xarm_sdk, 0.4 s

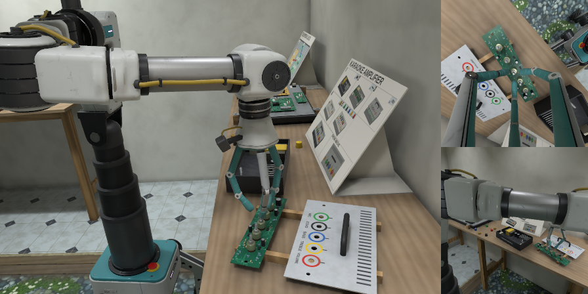R 514 -382 71, 0 0 -100, -27 96 0, 27, tips 0 -20 199, 17 10 199, -17 10 199. Base. Camera 549 -999 471, -16 91 -38, 99 13 -9
arm.set_servo_cartesian([513.5, -382.0, 70.8, -179.7, -0.1, -164.4])
arm.set_gripper_position(131)
arm.move_thumb(0.0, -20.0, 199.5)
arm.move_index(17.2, 9.8, 199.3)
arm.move_middle(-17.2, 9.8, 199.3)
base.move(0.0, 0.0, 0.0)

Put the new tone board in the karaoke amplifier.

arm.set_servo_cartesian([513.3, -383.0, 36.2, -180.0, 0.2, -164.4])
arm.set_gripper_position(134)
arm.move_thumb(0.0, -20.2, 199.5)
arm.move_index(17.5, 9.9, 199.4)
arm.move_middle(-17.5, 9.9, 199.4)
base.move(-0.1, 0.0, 0.0)
